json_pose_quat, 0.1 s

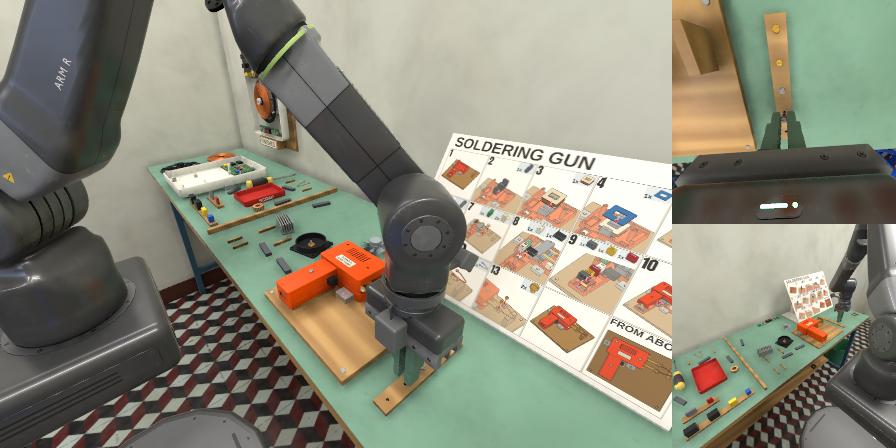R 402 -371 35, 0 0 -100, 0 -100 0, 8. Base. Camera 179 -540 402, 52 72 -47, 79 -61 -5
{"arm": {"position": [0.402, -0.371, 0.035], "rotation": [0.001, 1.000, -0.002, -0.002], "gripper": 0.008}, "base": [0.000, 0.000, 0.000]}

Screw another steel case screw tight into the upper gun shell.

{"arm": {"position": [0.402, -0.371, 0.062], "gripper": 0.000}}
